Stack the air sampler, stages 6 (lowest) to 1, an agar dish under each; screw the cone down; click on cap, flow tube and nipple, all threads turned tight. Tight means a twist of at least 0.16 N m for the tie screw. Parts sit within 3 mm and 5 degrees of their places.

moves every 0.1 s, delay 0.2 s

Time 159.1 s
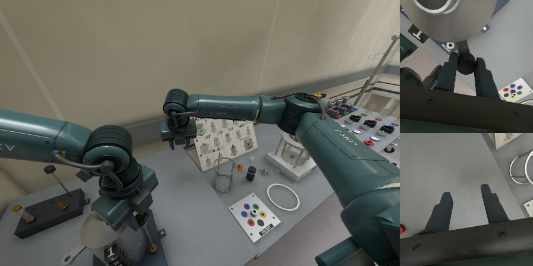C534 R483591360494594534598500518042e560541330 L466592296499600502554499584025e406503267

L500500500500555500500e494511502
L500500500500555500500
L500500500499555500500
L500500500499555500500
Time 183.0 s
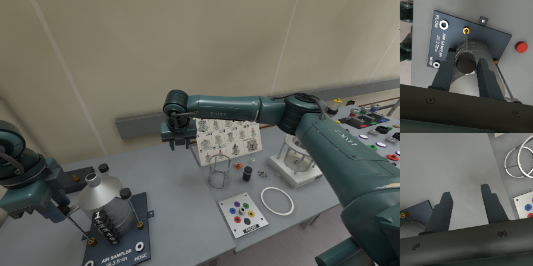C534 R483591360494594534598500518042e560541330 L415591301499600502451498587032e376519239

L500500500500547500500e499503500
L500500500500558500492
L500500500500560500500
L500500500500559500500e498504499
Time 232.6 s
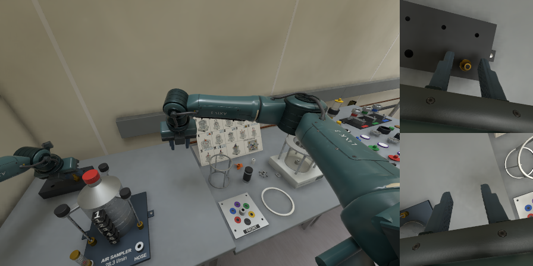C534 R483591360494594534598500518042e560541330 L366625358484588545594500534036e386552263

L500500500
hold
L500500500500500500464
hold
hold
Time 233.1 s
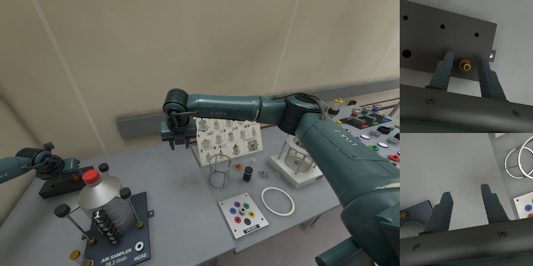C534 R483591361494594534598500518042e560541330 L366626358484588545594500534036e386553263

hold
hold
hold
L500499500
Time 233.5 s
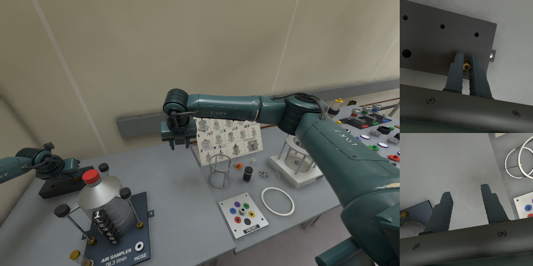C534 R483591361494594534598500518042e560541330 L366626358484588545594500534010e386553263

L501491499
L502480498500499500500
L508467494
L514458490500498500500
L520454486500497500500
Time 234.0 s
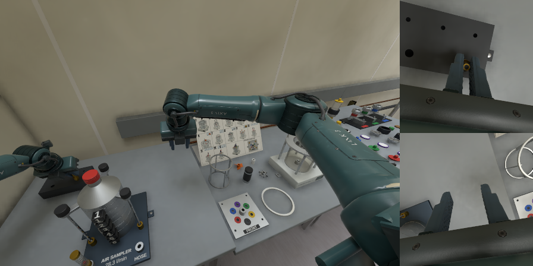C534 R483591360494594534598500518042e560541330 L367622358484588545594500534010e385550262

L523454484499497500500e490469482
L524455483499497500500e493469484
L525455483499497500500
L526455482499497500500
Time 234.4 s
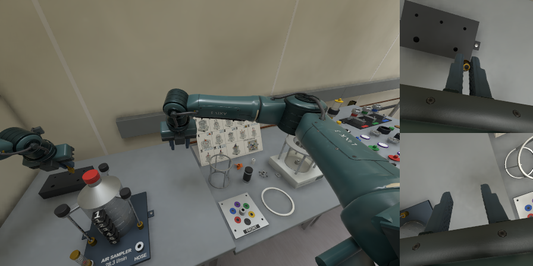C534 R483591361494594534598500518042e560541330 L375603352482588545593500538010e380538255

L526455482500496500500
L528456481500496500500
L531459480499496499500
L534464477499496499500e503479492
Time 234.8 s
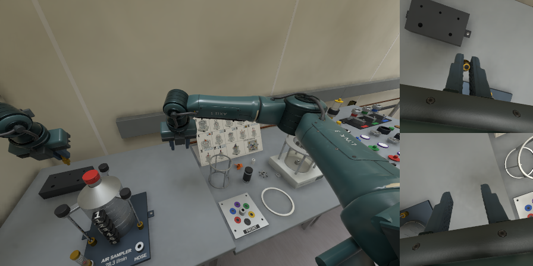C534 R483591360494594534598500518042e560541330 L385584345479587544591500543010e378527248

L536469475499497500500e504479493
L539475473499497500500e505481495
L542480472500496500500
L544487470499496500500
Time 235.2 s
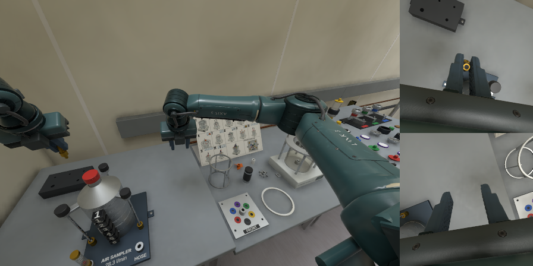C534 R483591360494594534598500518042e560541330 L400568335477588542588500547010e379518244

L544492469499496500500
L545496469499497500500
L545500469499497500500
L545501469500496500500e517482513
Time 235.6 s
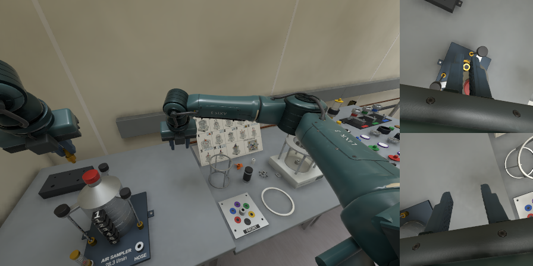C534 R483591361494594534598500518042e560541330 L418561322475588541585500552010e381512244

L545503469500496500500e521480515
L544508470499496500500e524483520
L541516472499496499500e527488524
L536527475499496499500
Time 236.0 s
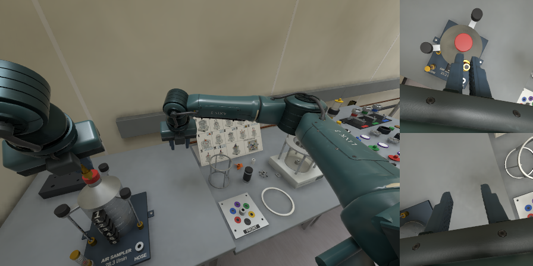C534 R483591361494594534598500518042e560541330 L438562309472587540582500557010e389504250

L530537478499496500500
L521545485500495500500
L512550491500495499500
L505553495500496499500
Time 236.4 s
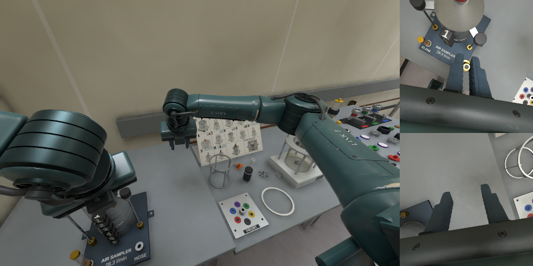C534 R483591361494594534598500518042e560541330 L454573298470588538579500562010e401502262

L502554497500497500500e516528527
L501554498500497500500e516530525
L501553499500497500500e514534522
L500551499500497500500e512536519
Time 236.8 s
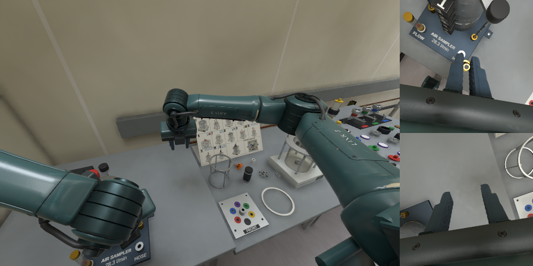C534 R483591360494594534598500518042e560541330 L457596296468588536575500566010e409512275

L500547499500497500500e507541515
L500536499500498499500e499540508
L500523499e494533502
L500511500500499500500e495519500
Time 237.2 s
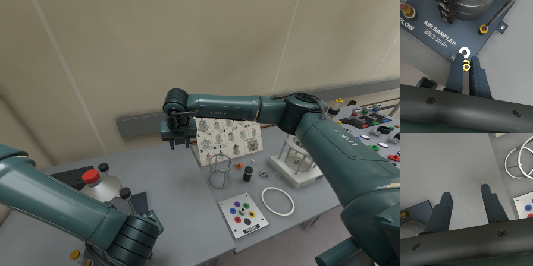C534 R483591360494594534598500518042e560541330 L457618296466588534572500570010e414528283

Le498507500
hold
hold
L496500504e494502497
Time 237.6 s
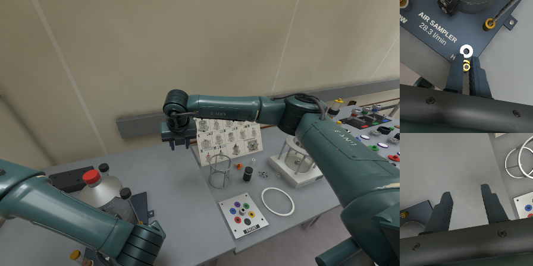C534 R483591360494594534598500518042e560541330 L457625296466588534570500571010e412538284

L492501509501500499500e487507493
L491503511e484511492
L492505509e488509494
L495506506e496504498
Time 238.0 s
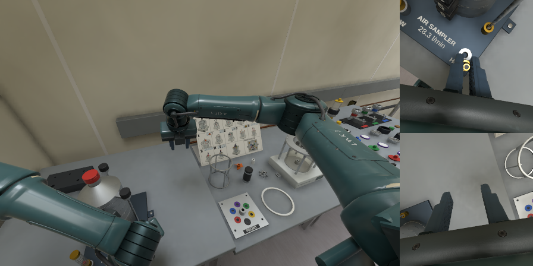C534 R483591360494594534598500518042e560541330 L456624297466588534570499571010e409538283

L499506502e499504500
L500504500e502502501
L500504499e502501501
Le499501500
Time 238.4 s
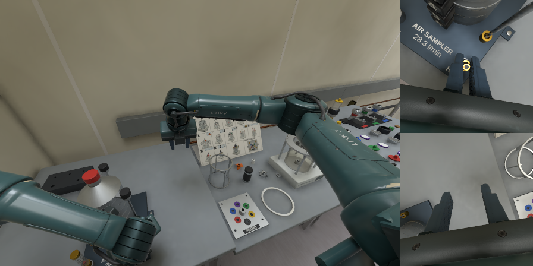C534 R483591361494594534598500518042e560541330 L453627300466588534570499571010e407542281

hold
hold
L501499501501500500500
hold
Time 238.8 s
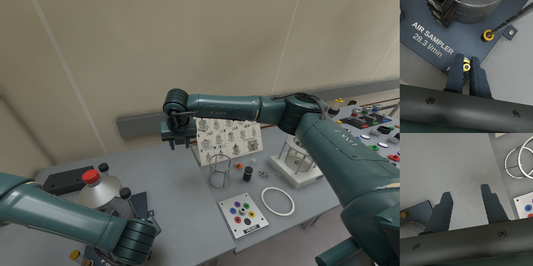C534 R483591360494594534598500518042e560541330 L453628300466588534570499571010e407542281

L501500501
L501503501
L501506501
L501508501
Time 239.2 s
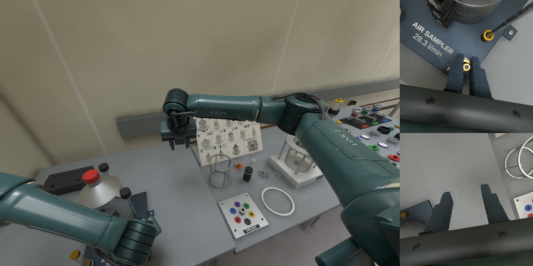C534 R483591361494594534598500518042e560541330 L453628300466588535570499571010e407542282

L501508501e498514498
L501510501e494518496
L501513501e495518496
Le497511498
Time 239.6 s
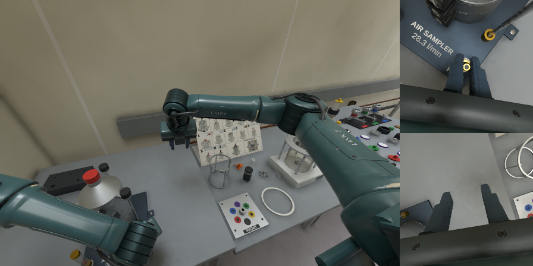C534 R483591361494594534598500518042e560541331 L453630300465587535570499571010e407545282

L501513501
hold
hold
L499515500
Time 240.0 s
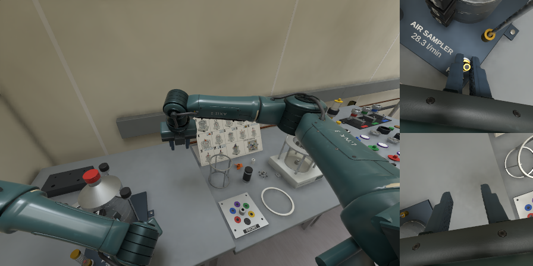C534 R483591361494594534598500518042e560541331 L453630300465587536570499571010e406547281

L498517499
hold
hold
hold
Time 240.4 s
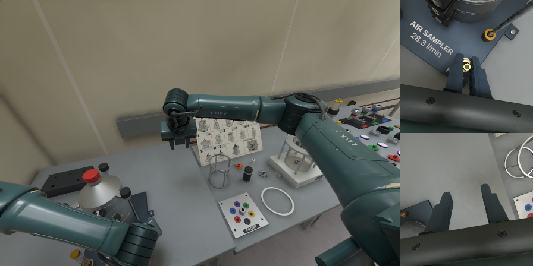C534 R483590361494594534598500518042e560541331 L453630300465586536570499571010e406548281

L500512500
L500510500
L500507500
L501504500
L501501501
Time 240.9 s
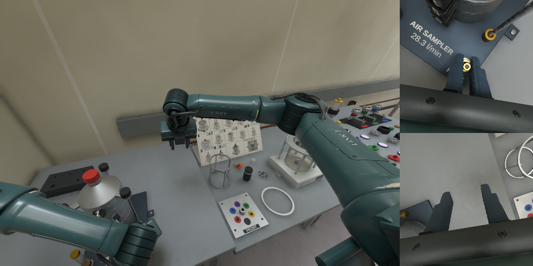C534 R483590361494594534598500518042e560541331 L453630300465587536570499571010e406548281

L501498501
hold
hold
L500500500
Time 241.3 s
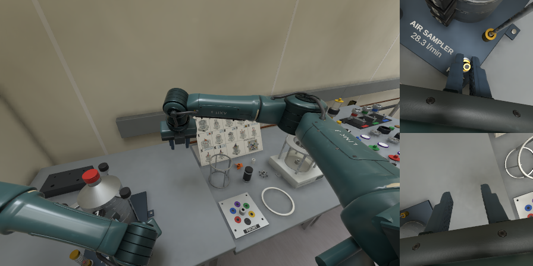C534 R483590361494594534598500518042e560541330 L453630300466587535570499571010e405547280

hold
hold
L500500500500500500500
L500500500500500500520
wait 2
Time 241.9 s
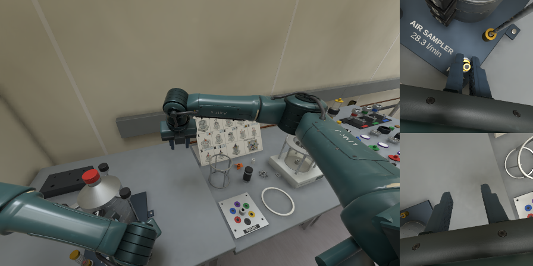C534 R483590361494594534598500518042e560541330 L453630300466587535570499571010e405548280

hold
L500500500
L501492500
L501482500500500500540
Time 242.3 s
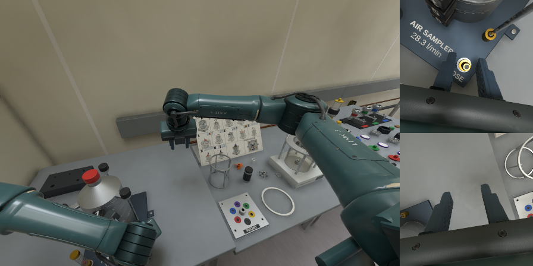C534 R483590361494594534598500518042e560541330 L453630300466587535570499571030e405547280

L504470498499500499500
L509461493497500498500
L516462485495500496500e499478499
L523467479493500494500e503483501
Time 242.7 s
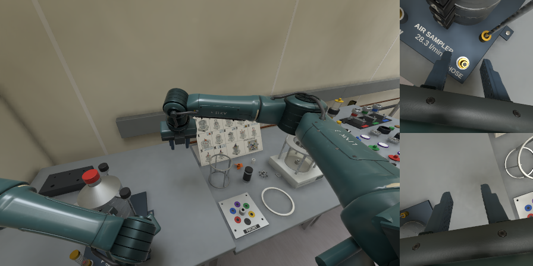C534 R483591360494594534598500518042e560541330 L454623299467588534570499571048e404543280

L522476480493500494500e505489502
L516485486495500496500
L508493493497500498500
L502498498
